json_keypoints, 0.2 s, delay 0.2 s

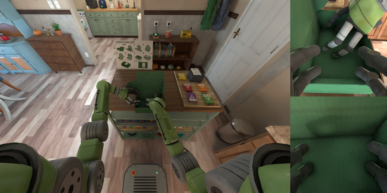R 599 -72 929, 68 -1 -74, -1 -100 0, 88, tips 18 -52 147, 18 52 146, -18 53 147, -18 -53 146. L 576 57 1000, 2 -87 -50, -100 -2 0, 56, tips 18 36 146, 18 -36 147, -18 -36 147, -18 36 146. Base. Head 0 50. Camera 106 2 1581, 64 0 -77, 0 -100 0
{"right": {"points": [517.3, -71.3, 1017.3, 599.1, -18.4, 928.9, 598.0, -126.1, 929.0], "thumb": [18.4, -51.9, 146.7], "index": [18.4, 51.7, 146.5], "middle": [-18.4, 53.2, 146.6], "ring": [-18.4, -52.9, 146.4]}, "left": {"points": [573.5, 161.6, 1059.9, 537.7, 56.7, 1000.2, 613.9, 58.2, 1000.4], "thumb": [18.4, 36.3, 146.4], "index": [18.4, -36.0, 146.9], "middle": [-18.4, -36.4, 146.9], "ring": [-18.4, 36.0, 146.5]}, "base": [0.0, 0.0, 0.000], "head": [0.001, 0.874]}

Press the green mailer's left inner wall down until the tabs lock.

{"right": {"points": [516.6, -73.8, 1005.3, 597.4, -20.8, 916.1, 596.3, -128.5, 916.1], "middle": [-18.4, 48.8, 147.6], "ring": [-18.4, -45.3, 147.4]}, "left": {"points": [574.3, 160.3, 1038.9, 538.5, 55.3, 979.3, 615.1, 57.0, 979.4], "middle": [-18.4, -36.6, 146.2], "ring": [-18.4, 35.4, 147.0]}, "head": [0.003, 0.874]}
